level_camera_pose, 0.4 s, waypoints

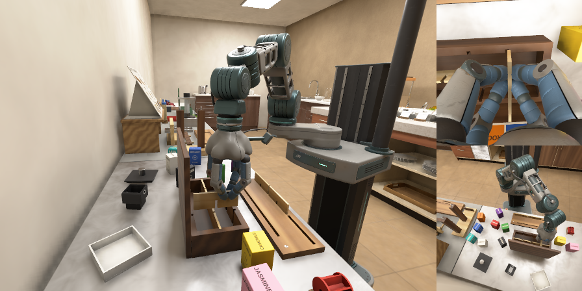R 28 259 474, 0 100 -2, -56 -2 -83, 7, tips 0 -12 157, 14 0 158, 0 14 157, -12 0 157. Camera 376, 1 28 96, 100 -2 0
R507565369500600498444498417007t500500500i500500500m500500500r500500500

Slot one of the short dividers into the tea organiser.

R506566369500600498447499415000t500511494i481498489m500483491r518498490
